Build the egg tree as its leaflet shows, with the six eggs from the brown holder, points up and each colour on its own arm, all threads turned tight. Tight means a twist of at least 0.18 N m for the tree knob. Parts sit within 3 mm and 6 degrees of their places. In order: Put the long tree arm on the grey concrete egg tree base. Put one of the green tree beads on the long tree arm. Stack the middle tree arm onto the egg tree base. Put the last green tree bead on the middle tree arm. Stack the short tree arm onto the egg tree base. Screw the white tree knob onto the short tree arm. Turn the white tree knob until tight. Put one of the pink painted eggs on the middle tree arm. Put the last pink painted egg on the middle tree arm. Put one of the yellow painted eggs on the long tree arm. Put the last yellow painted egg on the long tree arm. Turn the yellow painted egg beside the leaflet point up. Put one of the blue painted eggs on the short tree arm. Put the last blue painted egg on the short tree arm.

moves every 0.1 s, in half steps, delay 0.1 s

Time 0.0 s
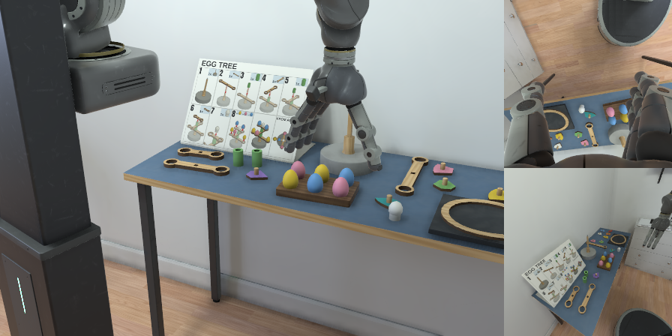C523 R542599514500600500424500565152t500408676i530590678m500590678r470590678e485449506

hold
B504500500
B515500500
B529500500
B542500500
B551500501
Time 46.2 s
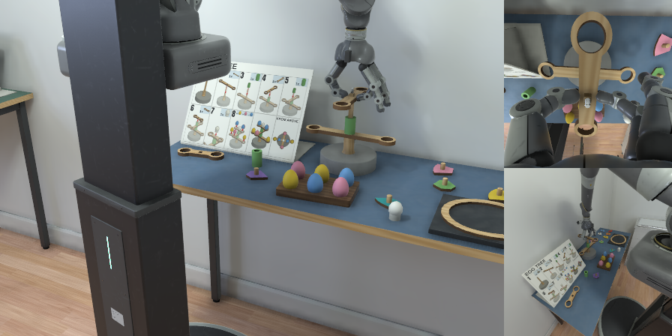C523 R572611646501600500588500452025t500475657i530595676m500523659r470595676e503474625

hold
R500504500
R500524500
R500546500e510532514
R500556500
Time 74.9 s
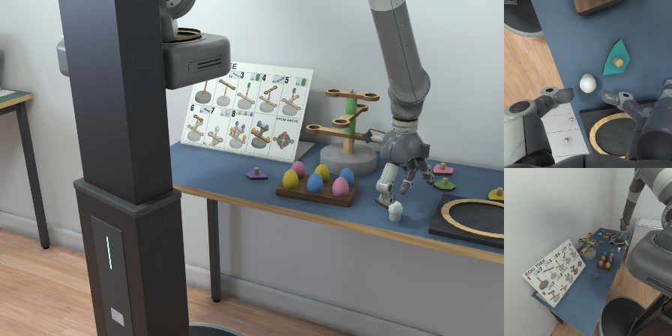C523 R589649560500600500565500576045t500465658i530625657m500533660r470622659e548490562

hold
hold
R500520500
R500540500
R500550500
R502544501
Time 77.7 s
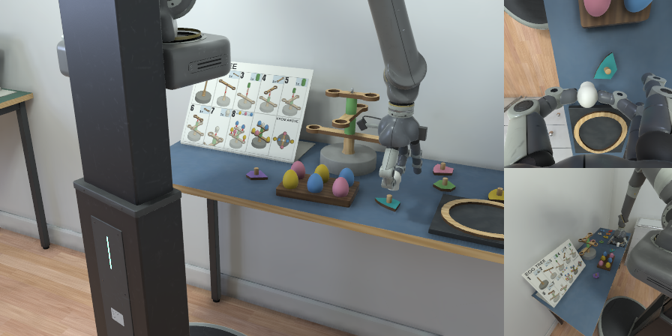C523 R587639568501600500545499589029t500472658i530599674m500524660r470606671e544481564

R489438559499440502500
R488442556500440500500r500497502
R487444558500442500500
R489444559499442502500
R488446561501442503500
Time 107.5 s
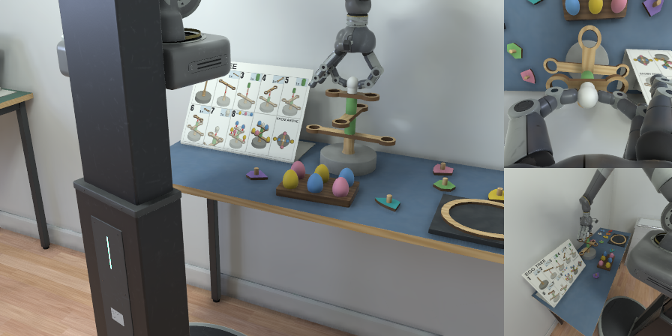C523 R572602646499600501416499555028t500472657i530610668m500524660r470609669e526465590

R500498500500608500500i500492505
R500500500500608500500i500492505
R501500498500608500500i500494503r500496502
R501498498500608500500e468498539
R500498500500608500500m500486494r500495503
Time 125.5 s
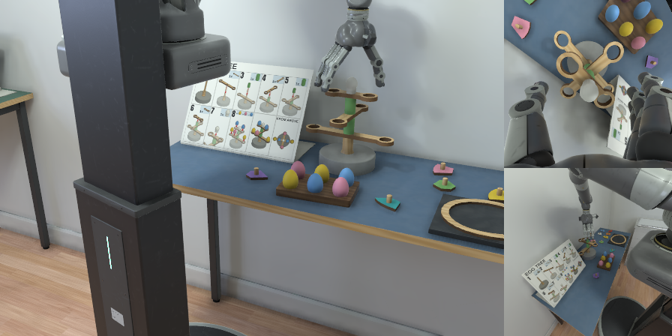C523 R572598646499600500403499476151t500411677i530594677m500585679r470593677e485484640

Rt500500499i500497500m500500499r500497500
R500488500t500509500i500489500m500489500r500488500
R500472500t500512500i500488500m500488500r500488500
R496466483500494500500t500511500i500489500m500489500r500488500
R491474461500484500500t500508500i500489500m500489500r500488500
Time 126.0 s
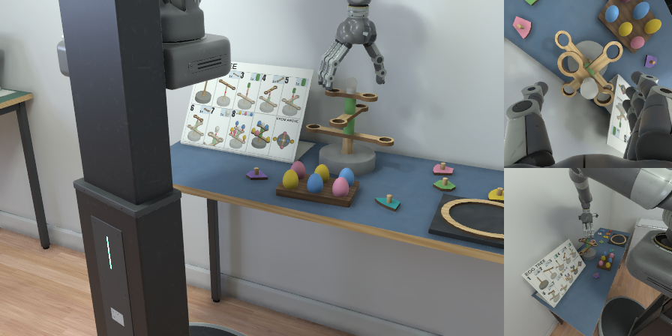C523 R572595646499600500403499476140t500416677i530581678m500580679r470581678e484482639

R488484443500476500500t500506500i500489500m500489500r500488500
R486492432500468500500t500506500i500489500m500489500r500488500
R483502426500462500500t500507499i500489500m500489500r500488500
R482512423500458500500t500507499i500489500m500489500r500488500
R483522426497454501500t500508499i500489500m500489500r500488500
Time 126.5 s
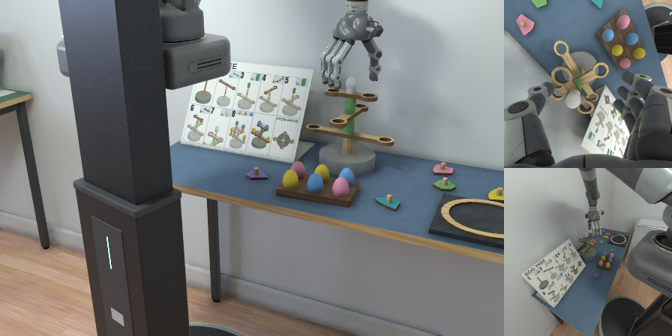C523 R569591630499600501412500453113t500427677i530565678m500563678r470563678e485471632

R484530431497452501500t500509500i500489500m500489500r500488500
R486536439500452500500t500510500i500488500m500489500r500488500
R488538443500452500500t500511500i500488500m500488500r500488500
R487540445500452500500t500511500i500488500m500488500r500489500
R487542449500454500500t500511500i500490500m500495500r500495500
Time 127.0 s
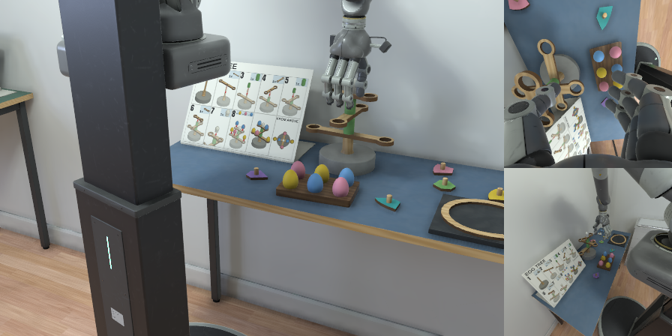C523 R564600612499600500442499418084t500439676i530548678m500547678r470545678e492464624

R489546450500454500500t500510500i500495500m500495500r500496500
R489550450498452499500t500511500i500496500
R489552453500452500500t500512500
R489556453500452500500t500503499i500497499m500497499r500497499
R489560453500454500500t500501500i500499500m500499500r500499500
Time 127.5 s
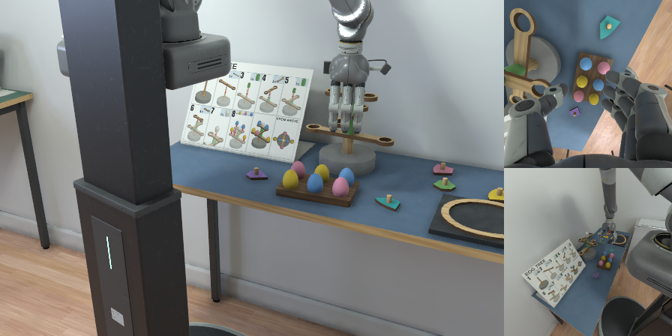C523 R561613598499600500484499401061t500454676i530538678m500539678r470538678e505464615

R490564456500456500500t500502500i500499500m500499500r500499500
R492564464501462498500t500509499i500497500m500496500r500497500
R492562471501468498500t500504500i500501500m500500499r500501500
R494554480500474500500t500502500i500501500m500501500r500501500
R497546486500482500500
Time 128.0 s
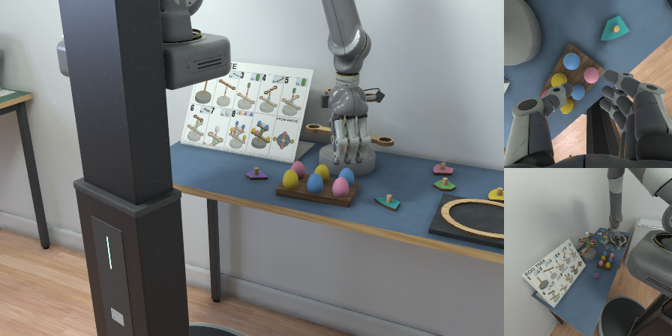C523 R558631588500600500523500403052t500461675i530536678m500536678r470536678e523470603

R498536492500490500500
R499526497
R501514503501498498500
R500506500
hold
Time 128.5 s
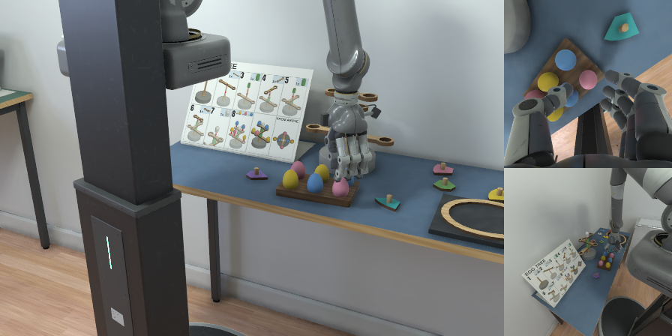C523 R558640586500600500533500406054t500460676i530537678m500538678r470537678e531476598

hold
hold
R500512500
R500528500
R501542498
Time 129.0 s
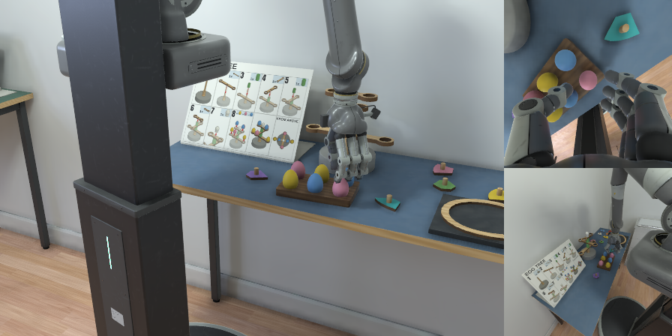C523 R558641586500600500533500406054t500460676i530537678m500538678r470537678e532477597

R498548499
R500544500
R501532498
R500516500
hold
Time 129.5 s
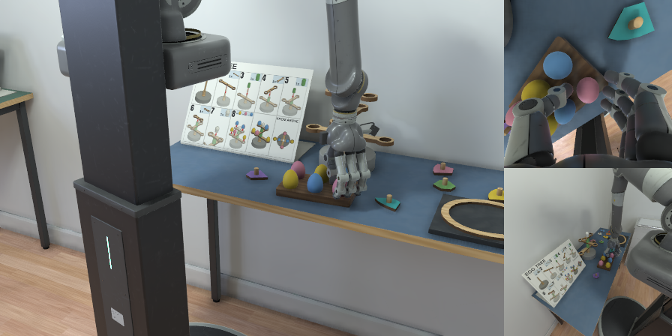C523 R558652585500600500533500406054t500460676i530537678m500538678r470537678e539486592

hold
hold
R501500498t500504500i500496500m500496500r500496500
Rt500507500i500494500m500494500r500494500
R500500500t500503500i500498500m500498500r500499500
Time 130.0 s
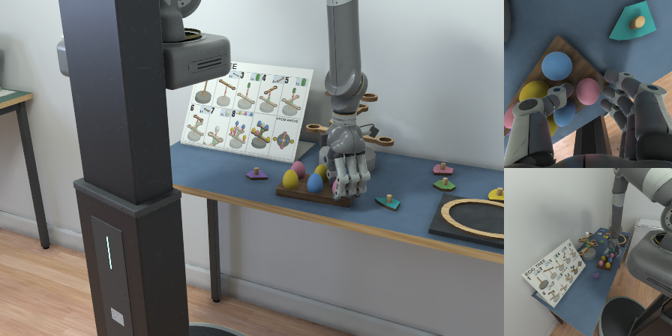C523 R558653585500600500533500406053t500461676i530537678m500537678r470537678e540487591

Rt500502500i500497500m500497500r500498500
Rt500505500i500495500m500495500r500495500
Rr500495500
Ri500495500m500495500r500495500
Rt500501500i500500499m500499500r500501500
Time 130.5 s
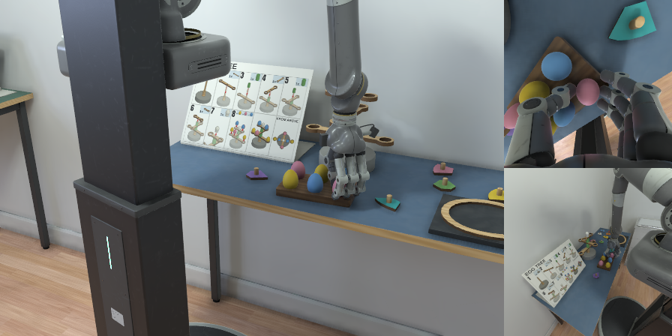C523 R558653586500600500533500406040t500467676i530529678m500531678r470529678e540487591

Rt500504499i500500499m500498499r500500499
Rt500507498i500499499m500496498r500499499
Ri500498500
R500498500t500507498i500497500m500495499r500497500
R501494498m500494499
R501480498
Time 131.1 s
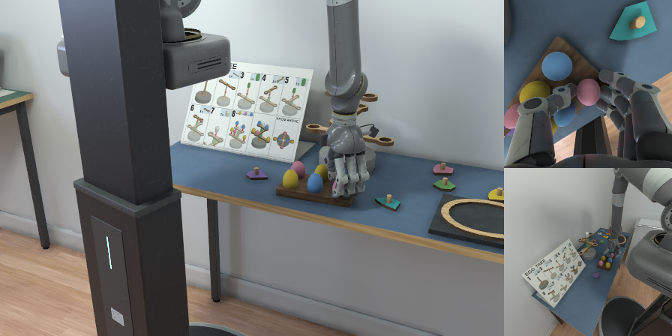C523 R558653586500600500533500406039t500469675i530527677m500531678r470528677e539487591

R500460500i500499500m500492499
R499432506500498500500t500506499r500499500
R500412512500494500500i500499500
R500406526499492502500
R502410542499488502500
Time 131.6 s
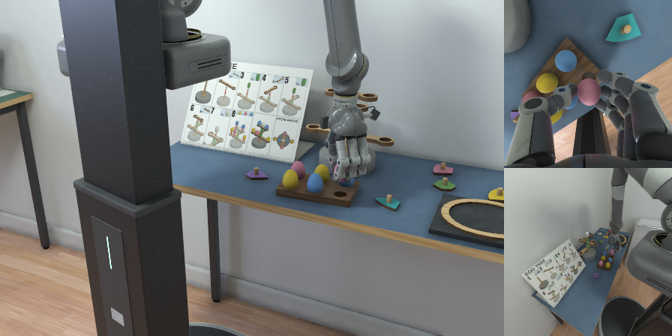C523 R558638587501600500535500406038t500470675i530525677m500532679r470526677e530475597

R503418559499486502500i500499500m500490498r500499500
R505428571499486502500
R505438583500484500500
R505448590500484500500
R506456593499486502500m500491498
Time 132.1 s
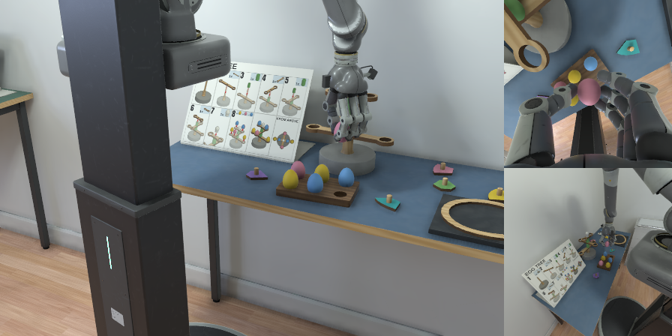C523 R559617603500600500546500411038t500470675i530524677m500532679r470525677e509463610

R505462590499488502500t500505499m500492498
R506472581500490500500
R504482566500494500500i500501500r500501500
R503502537500496500500
R500516514t500505499
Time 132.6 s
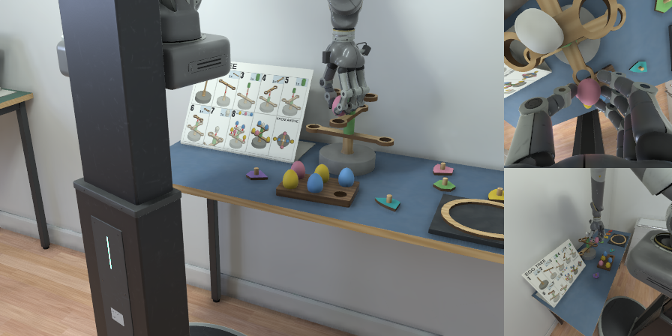C523 R560608626500600499555500417038t500470676i530524677m500531679r470525677e498463619

R501514503
hold
hold
hold
hold
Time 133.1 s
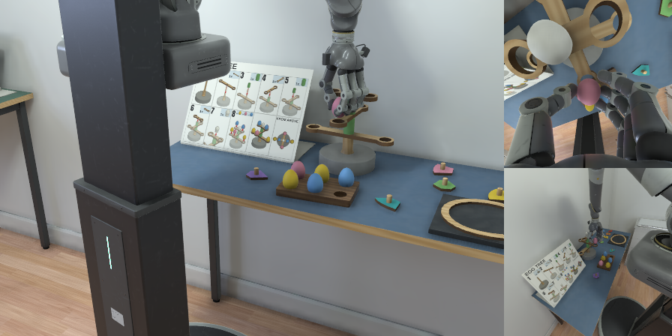C523 R561610628500600500556500417039t500470676i530525677m500531679r470525677e498465621

R499512502498500499500
R498522503495500497500
R498524503
R499516502498500499500
R499510497
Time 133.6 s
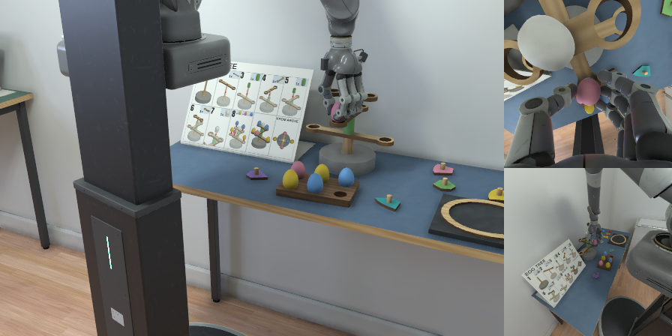C523 R560614628501600497556497417039t500469676i530525677m500531679r470526677e498467623

R501506498
R500504500
hold
hold
Rt500504499m500493498
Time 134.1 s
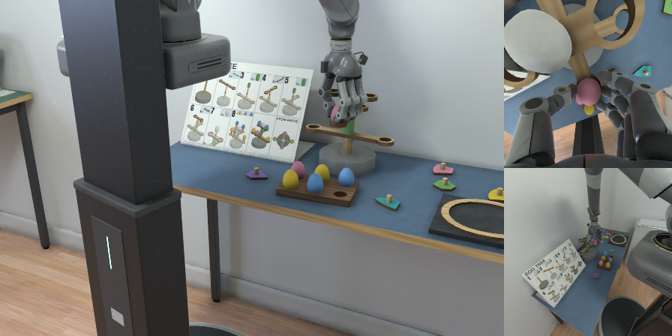C523 R560616628501600497556497417038t500470676i530525677m500531679r470526677e499469624

Rt500501500m500498500
Rt500499500i500501500m500501500r500501500
Rt500498500i500503500m500502500r500503500
Rt500496500i500504500m500503500r500504500
Rt500495500i500505500m500504500r500505500
Rt500493500i500509501m500505500r500509501
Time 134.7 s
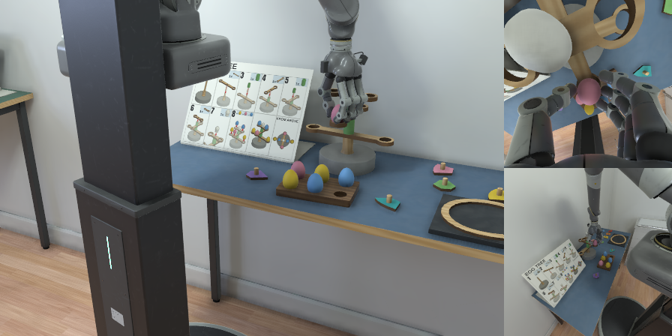C523 R560616628501600497556497417044t500467676i530528677m500534679r470528677e499469624

Ri500509501
Rm500501499
Rr500503500
R500486500
R500466500
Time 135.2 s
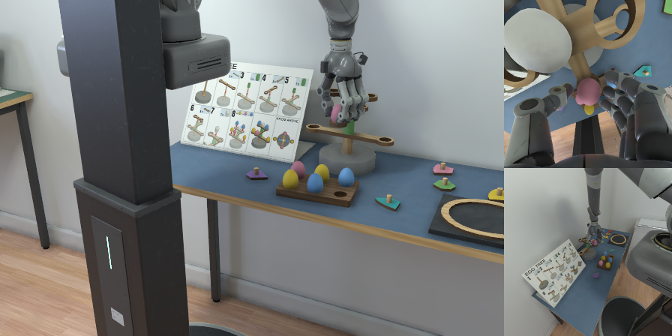C523 R560615628501600497556497417053t500461676i530537678m500537678r470537678e499469624

R493448496499488502500
R482438491499470502500
R472448488498454503500
R462472481497444505500
R459492479495440504500
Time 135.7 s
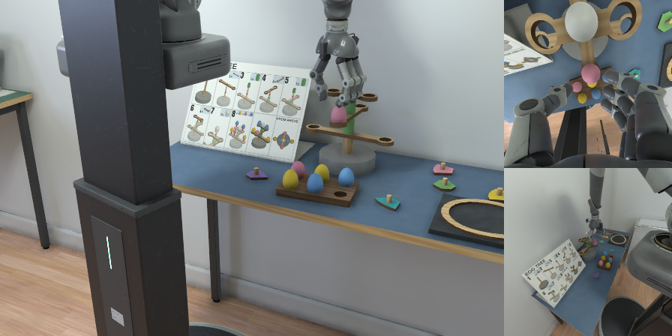C523 R556602626501600497576497435053t500461676i530537678m500537678r470537678e493458617

R461498480496438502500
R462500481496438502500
R465502481493440503500
R467506484493440503500
R469510485494438501500
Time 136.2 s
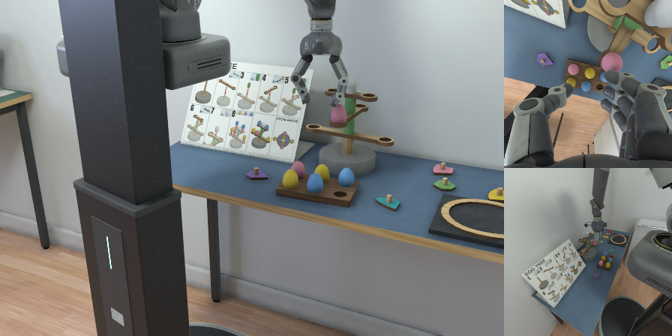C523 R545602620502600493599497488053t500461676i530537678m500537678r470537678e491451610

R471514486496438500500
R472518485496440500500
R475522487494440501500
R479524489496438500500
R480528490497438498500
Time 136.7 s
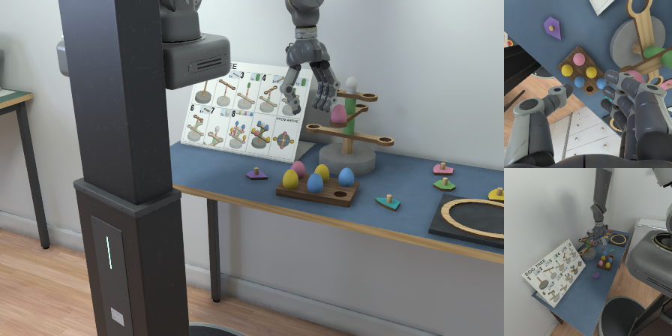C523 R538607617507599491588498547053t500461676i530537678m500537678r470538678e492449608

R482530491497440498500
R484530492497440498500
R487532494497440498500
R490534494498438496500
R490536494498438496500
